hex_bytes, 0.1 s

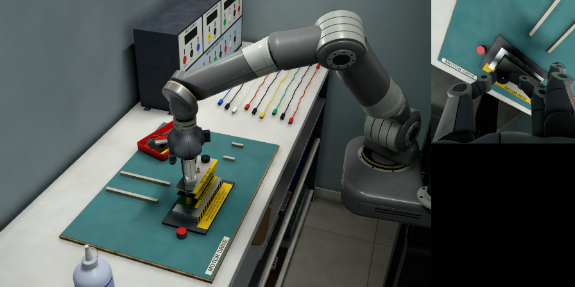R -85 842 1091, 0 100 0, -21 0 98, 21, tips 0 -24 175, 30 103 173, 0 21 177, -30 95 176. Base. Camera 992, -1 55 83, 100 1 0

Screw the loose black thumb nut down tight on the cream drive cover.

8028007FB7FF7FF7B9F5B8007B881A8007E880F80086D833800800800800800800
